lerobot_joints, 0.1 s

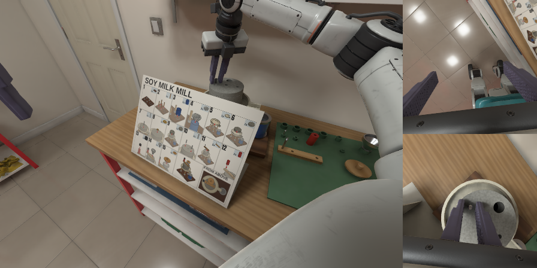R joints 107 49 -91 74 85 -88 39, 615 -380 234, 33 -9 -94, -26 -97 0, 22. L joints 145 27 -116 85 -43 99 -129, 416 147 373, 0 0 -100, 0 -100 0, 128. Torso joints 397. Base. Head -30 43. Camera 142 -41 492, 63 -37 -68, -50 -87 0
{"right_j1.pos": 106.6, "right_j2.pos": 49.5, "right_j3.pos": -91.4, "right_j4.pos": 74.0, "right_j5.pos": 84.6, "right_j6.pos": -88.1, "right_j7.pos": 39.2, "right_grip.pos": 17, "left_j1.pos": 145.5, "left_j2.pos": 26.8, "left_j3.pos": -115.6, "left_j4.pos": 85.2, "left_j5.pos": -42.9, "left_j6.pos": 98.7, "left_j7.pos": -129.4, "left_grip.pos": 100, "t1.pos": 397.4, "forward.pos": 0.0, "left.pos": 0.0, "turn_left.pos": 0.0, "pan.pos": -30.1, "tilt.pos": 43.1}

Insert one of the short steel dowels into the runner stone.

{"right_j1.pos": 110.7, "right_j2.pos": 49.7, "right_j3.pos": -92.2, "right_j4.pos": 72.9, "right_j5.pos": 86.1, "right_j6.pos": -91.2, "right_j7.pos": 38.8, "right_grip.pos": 17, "left_j1.pos": 145.6, "left_j2.pos": 26.8, "left_j3.pos": -115.6, "left_j4.pos": 85.2, "left_j5.pos": -42.8, "left_j6.pos": 98.8, "left_j7.pos": -129.4, "left_grip.pos": 100, "t1.pos": 396.9, "forward.pos": 0.0, "left.pos": -0.1, "turn_left.pos": 0.0, "pan.pos": -30.1, "tilt.pos": 43.1}
